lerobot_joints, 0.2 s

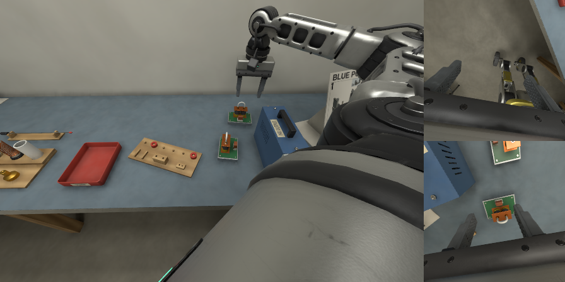R joints 80 89 -75 98 -89 95 -122, 363 -492 190, 0 0 -100, 75 66 0, 66. L joints -9 123 27 122 125 -85 41, 324 291 314, 0 0 -100, 0 -100 0, 110. Torso joints 478. Base. Head -43 49. Camera 97 -54 488, 48 -45 -75, -69 -73 0
{"right_j1.pos": 80.3, "right_j2.pos": 88.8, "right_j3.pos": -75.1, "right_j4.pos": 98.2, "right_j5.pos": -89.4, "right_j6.pos": 94.9, "right_j7.pos": -121.6, "right_grip.pos": 60, "left_j1.pos": -9.5, "left_j2.pos": 122.9, "left_j3.pos": 27.2, "left_j4.pos": 121.8, "left_j5.pos": 125.4, "left_j6.pos": -85.1, "left_j7.pos": 41.0, "left_grip.pos": 100, "t1.pos": 478.1, "forward.pos": 0.0, "left.pos": 0.0, "turn_left.pos": 0.0, "pan.pos": -43.4, "tilt.pos": 48.9}

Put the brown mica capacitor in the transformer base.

{"done": true}
